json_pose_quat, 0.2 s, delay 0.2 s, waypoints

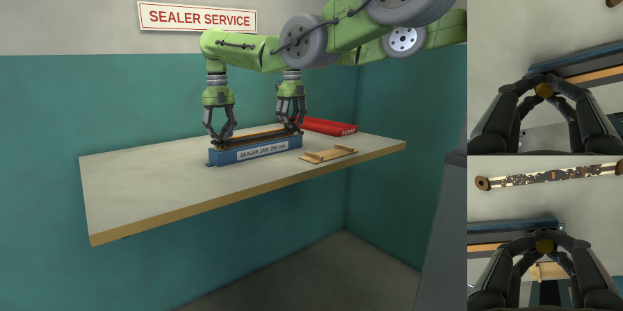R 467 -10 86, 0 0 -100, -5 -100 0, 0, tips 19 -8 145, 18 6 146, -18 9 146, -18 -10 146. L 463 270 87, 0 0 -100, -26 -96 0, 0, tips 19 6 146, 18 -8 147, -18 -8 146, -18 9 147. Base. Camera -249 625 288, 83 -46 -32, -50 -87 -4
{"right": {"position": [0.467, -0.010, 0.086], "rotation": [0.001, 1.000, -0.027, -0.001], "gripper": 0.000, "thumb": [0.019, -0.008, 0.145], "index": [0.018, 0.006, 0.146], "middle": [-0.018, 0.009, 0.146], "ring": [-0.018, -0.010, 0.146]}, "left": {"position": [0.463, 0.270, 0.087], "rotation": [0.000, 0.991, -0.134, -0.002], "gripper": 0.000, "thumb": [0.019, 0.006, 0.146], "index": [0.018, -0.008, 0.147], "middle": [-0.018, -0.008, 0.146], "ring": [-0.018, 0.009, 0.147]}, "base": [0.000, 0.000, 0.000]}

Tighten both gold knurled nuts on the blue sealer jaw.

{"right": {"position": [0.467, -0.010, 0.090], "rotation": [0.001, 1.000, -0.025, -0.001], "gripper": 0.003, "thumb": [0.018, -0.013, 0.146], "index": [0.018, 0.011, 0.146], "middle": [-0.018, 0.012, 0.145], "ring": [-0.018, -0.012, 0.145]}, "left": {"position": [0.463, 0.270, 0.091], "rotation": [0.001, 0.991, -0.131, -0.002], "thumb": [0.018, 0.011, 0.146], "index": [0.018, -0.010, 0.145], "middle": [-0.018, -0.010, 0.145], "ring": [-0.018, 0.010, 0.145]}}
